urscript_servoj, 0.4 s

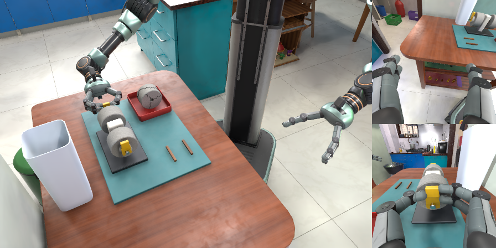R joints 6 33 52 130 -70 -27, 530 -352 113, 65 75 -10, 76 -65 3, 19, tips 0 -21 129, 12 15 130, -12 16 130. L joints -27 40 106 99 -29 20, 447 275 119, 70 -56 -43, -61 -79 5, 126, tips 0 75 145, 12 -74 147, -12 -74 147. Torso joints 768. Base. Camera 1097 188 731, -66 -29 -69, -38 92 -3
servoj([0.1088, 0.5717, 0.9068, 2.2658, -1.2294, -0.4631]) # right
rq_move(216) # right
set_thumb([0.000, -0.021, 0.129]) # right
set_index([0.012, 0.015, 0.130]) # right
set_middle([-0.012, 0.016, 0.130]) # right
servoj([-0.4730, 0.6927, 1.8473, 1.7197, -0.5005, 0.3548]) # left
rq_move(0) # left
set_thumb([0.000, 0.075, 0.145]) # left
set_index([0.012, -0.074, 0.147]) # left
set_middle([-0.012, -0.074, 0.147]) # left
set_torso([0.768])
set_base([0.000, 0.000, 0.0000])

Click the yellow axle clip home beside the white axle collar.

servoj([0.0871, 0.5817, 0.9450, 2.2774, -1.2123, -0.4495]) # right
rq_move(245) # right
set_thumb([0.000, -0.007, 0.121]) # right
set_index([0.012, 0.004, 0.124]) # right
set_middle([-0.012, 0.005, 0.125]) # right
servoj([-0.4768, 0.6960, 1.8501, 1.7242, -0.4970, 0.3521]) # left
set_base([0.000, 0.000, 0.0001])
